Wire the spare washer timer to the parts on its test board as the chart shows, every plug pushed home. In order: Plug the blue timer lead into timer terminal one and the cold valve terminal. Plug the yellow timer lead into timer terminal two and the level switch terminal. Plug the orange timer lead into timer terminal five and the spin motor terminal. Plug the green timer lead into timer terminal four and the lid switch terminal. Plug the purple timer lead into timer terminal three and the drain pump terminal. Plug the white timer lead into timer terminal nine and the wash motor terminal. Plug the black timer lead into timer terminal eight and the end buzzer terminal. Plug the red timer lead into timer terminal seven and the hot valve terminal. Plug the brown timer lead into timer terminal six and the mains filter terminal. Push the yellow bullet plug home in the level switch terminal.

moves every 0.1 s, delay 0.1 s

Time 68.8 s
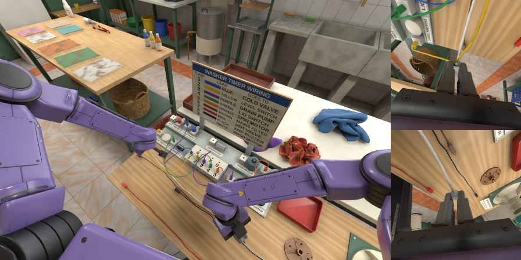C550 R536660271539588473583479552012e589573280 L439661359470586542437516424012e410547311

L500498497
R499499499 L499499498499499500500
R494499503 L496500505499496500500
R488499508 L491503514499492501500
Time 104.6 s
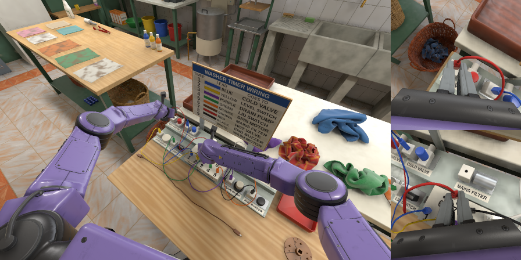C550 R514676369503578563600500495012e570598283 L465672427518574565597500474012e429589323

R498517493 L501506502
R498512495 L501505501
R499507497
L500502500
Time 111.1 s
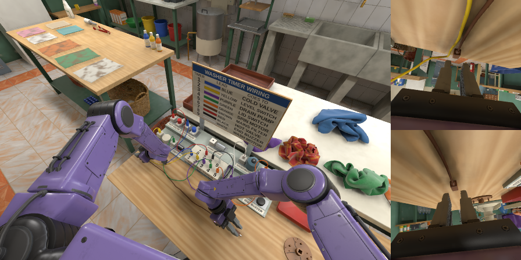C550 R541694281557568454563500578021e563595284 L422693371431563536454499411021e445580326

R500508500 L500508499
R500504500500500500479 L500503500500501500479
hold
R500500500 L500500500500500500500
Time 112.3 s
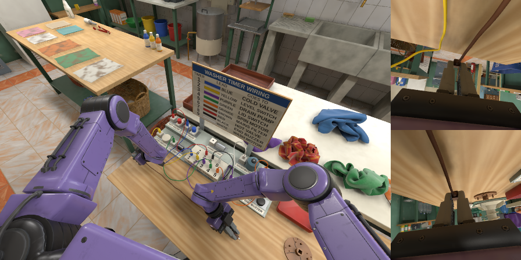C550 R536687276557569454562500578012e564591285 L418687366432563537453500412012e442572326

R482434524519508512500 L506441483492496480500
R485440544522510514500 L519442489490496477500
R489452563525511515500 L535446496490496473500
R492463575527511516500 L546452502489496472500
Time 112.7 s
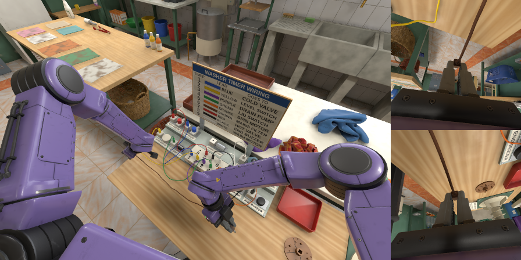C550 R529664282543584466569493572012e575573286 L419667360446579529456503410012e425547318

R494475582528511517500 L556461509489496470500
R496484586529511518500 L563469514488496469500
R498493589530511518500 L568479518488495467500
R500500591530511518500 L571487521487495466500
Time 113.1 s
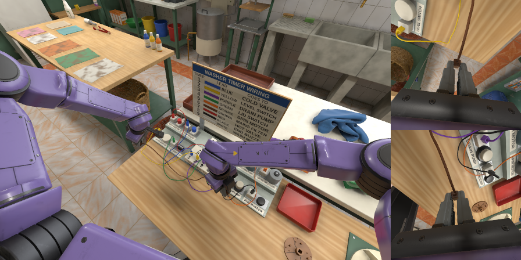C550 R526653310521597492580487558012e586567282 L437652362476596515462505408012e411540309

R501506591531511519500 L571495523487495465500
R501512589531512519500 L571501525488495465500
R501519587531512519500e505545496 L570507526488495465500
R501523583531511518500 L567512525489495466500
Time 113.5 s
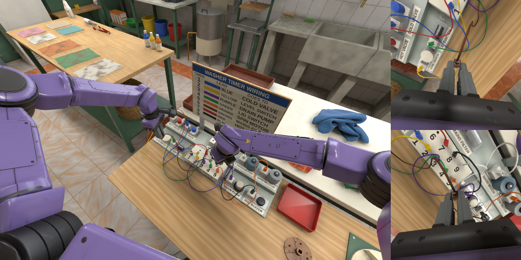C550 R526654342500596527591488541012e591575280 L463649369516599499470504405012e408552313

R501526571527510516500 L559515521490495470500
R500526557523508514500 L548516515492495475500
R498524538517506510500 L535514509494496481500
R499519523512504507500 L524511504496497486500
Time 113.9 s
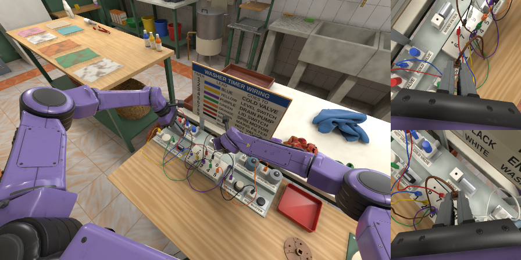C550 R526662368488581557597497526012e588591279 L484654376551585488476501403012e415569320

R499512511 L513506501
R500506504503501501500
L501501500500500499500
hold
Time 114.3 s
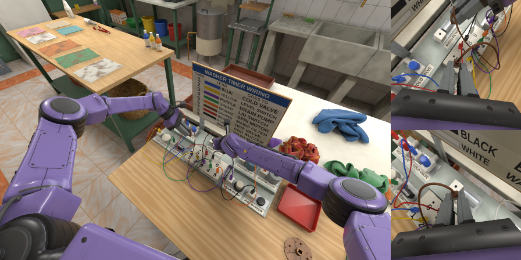C550 R526667375485574566598500522012e586598279 L491656377561578487479500402012e417575321

L500500500
hold
hold
hold
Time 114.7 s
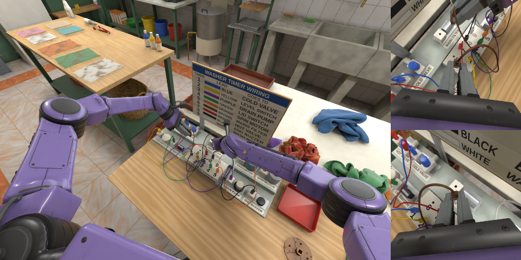C550 R526667375485574566598500522012e585598279 L491657377561578486479500402012e417576321

hold
R499502505 L516501499
R497504510501500501500 L531503498
R496505514 L541510496
R497506515 L539518497
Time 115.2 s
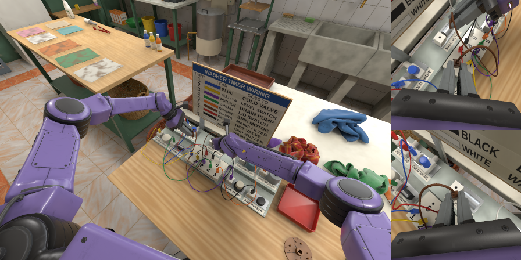C550 R525668376485573566598500522012e584598279 L496657377561578486478500402012e421576323

R497506514 L528531497
R497507512 L516540499
R497507510 L503542498e516526500
R497507509 L496537498e510522498
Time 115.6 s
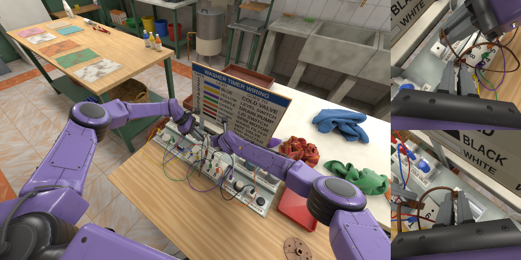C550 R524670381485573567598501522012e577600281 L506667376561578486478499402012e430583324

R499507507 L492530497e505516498
R499506504 L491524497
R500506502 L493517497
R500506501 L495512498
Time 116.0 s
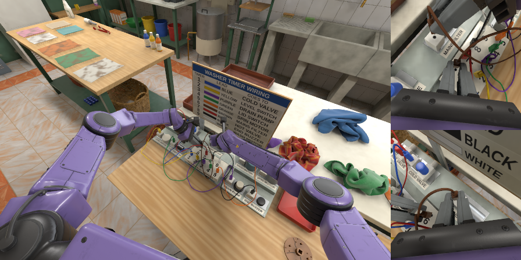C550 R523673384485573567598501522012e573602281 L505678375561578486478500402012e433590324

hold
hold
hold
hold
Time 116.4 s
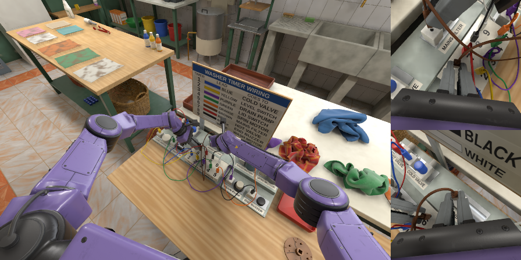C550 R523674384485573567598500522012e572603281 L503682375561578486479500402012e433592323

L500500500
hold
hold
hold
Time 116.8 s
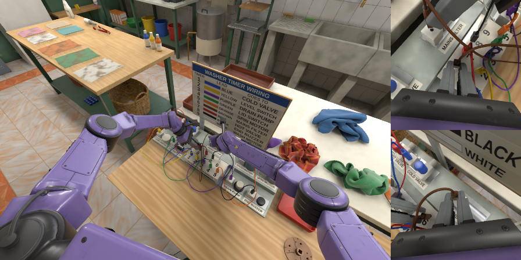C550 R523674384485573567598500522012e572603281 L503682375561578486479500402012e433592323

R500500500
hold
hold
hold
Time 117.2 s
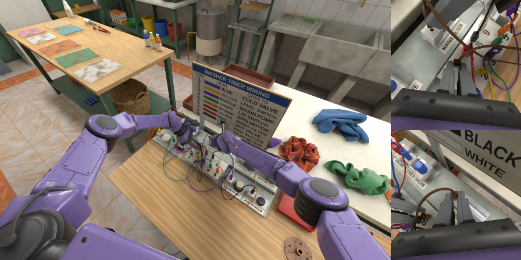C550 R523674384485573567598500522012e571603281 L503682375561578486479500402012e433592323

hold
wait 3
R500501500 L500501500
R500503500 L500503500
R500505500 L500505500
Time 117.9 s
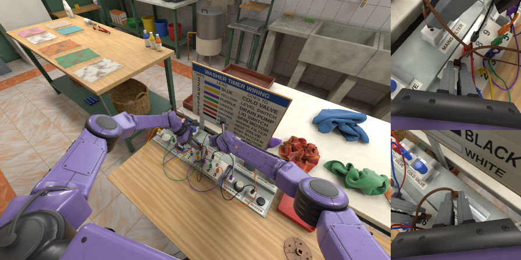C550 R523675384485573567598500522012e571603281 L503682375561578486479500402012e433592323

R500507500 L500507500
R500509500 L500510500
R500512500 L500514500
R500516500 L500519500
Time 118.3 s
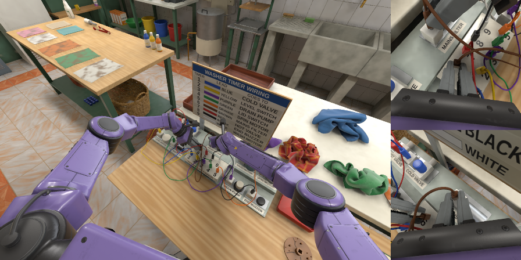C550 R523676385485572567598500522012e570604281 L503683375562577486479500402012e434594323

R500519500 L500524500
R500519500 L501524500
L500519500
R500508500 L500510500e498503499
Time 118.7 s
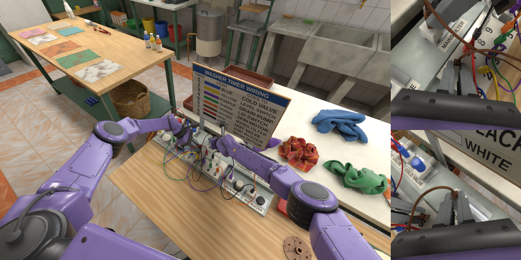C549 R523678387485571569598500522012e568606282 L504686377564576487479501402012e436598324

R500502500 L500502500
R500501500 L500500500
hold
hold
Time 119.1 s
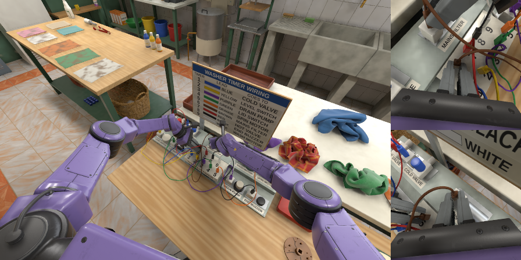C550 R523678385485572567598500522012e569605280 L503685375562577486479500402012e434596322

hold
R500501500500500500510 L500500500500500500510
R500501499500500500506 L500500500500500500506
hold
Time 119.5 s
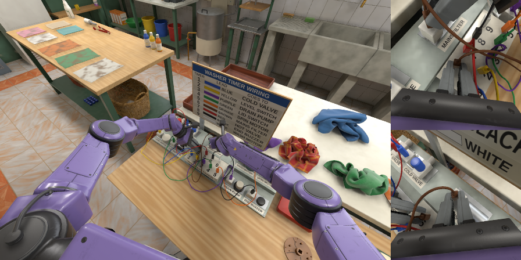C550 R523678385485573567598500522021e569605281 L503685375562578487479500402022e434596322

hold
R501492497 L498492500
R502478492 L493478501
R503469488 L488468503
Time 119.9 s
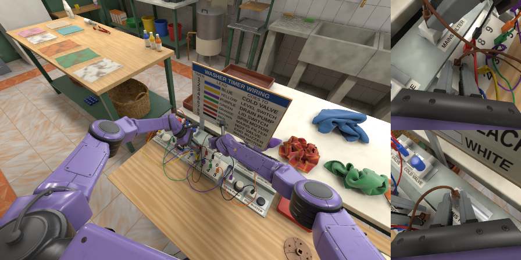C550 R523678384485573567598501522018e570604280 L503685375562578486479500402018e433596322

R503469486 L486467503
R501470480 L480469505502503504504
R499467471 L469468510506508510500
R496464460 L457470516512514518507
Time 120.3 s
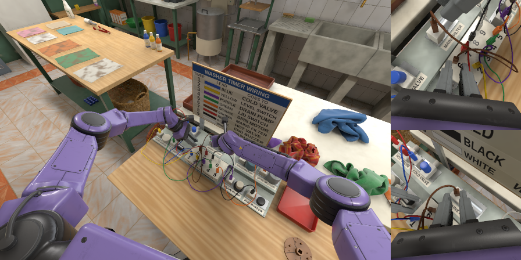C550 R524667379485572567598500522018e581598280 L498674376561579487478501402018e426588323

R493465449e536482489 L447475520516519525500
R490469442 L441483524519522529500
R488474438 L437489528520523531500e507466501
R486479437 L436497530520523532500
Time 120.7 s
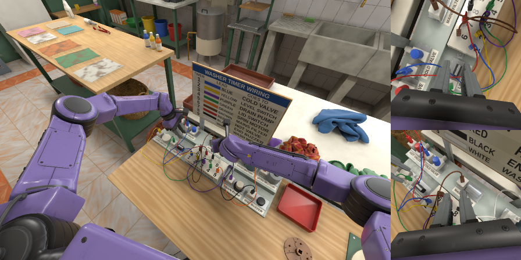C550 R522655362485572567598500522018e594591277 L481664383535593492457509410025e423574323

R485484436 L437503533520524532500
R485488440 L443509533519522530503
R486491447 L455513530517519526500
R489494458 L469515525514515520500
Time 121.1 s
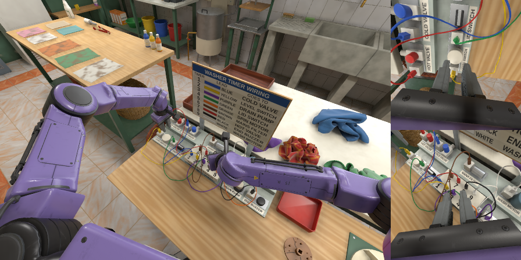C550 R517648340484572567598500522018e601586273 L459665394499599511431507428028e426567324

R492496470 L484516518510511515500
R495498482 L493513511506507510500
R498499491 L499508505503504505500
hold
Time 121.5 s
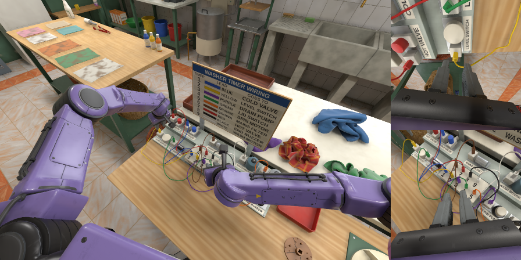C550 R514646327485572567598500522018e602585273 L450670401481595526420501440028e431569325

L500500501
hold
hold
L497512504
